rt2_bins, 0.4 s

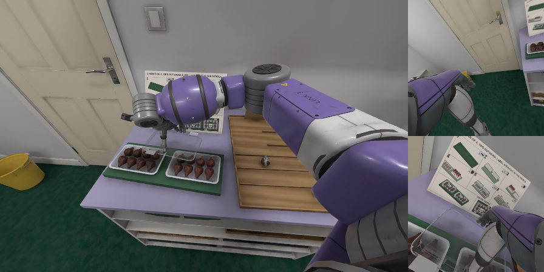R 574 -173 895, -1 0 -100, 63 -78 0, 96, tips 15 -16 120, 21 107 124, 4 107 125, -13 106 122. L 349 470 1113, 0 0 -100, -100 0 0, 96, tips 15 12 123, 21 -106 124, 4 -106 125, -13 -107 122. Base. Head -34 42. Camera 166 -47 1283, 61 -42 -68, -56 -83 0

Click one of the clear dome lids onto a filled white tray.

0 157 200 125 128 127 146 6 128 128 128 128 128 128 128 128 128 128 128 128 128 128 128 128 128 128 0 128 128 128 128 128 128 128 128 128 128 128 128 128 128 128 128 128
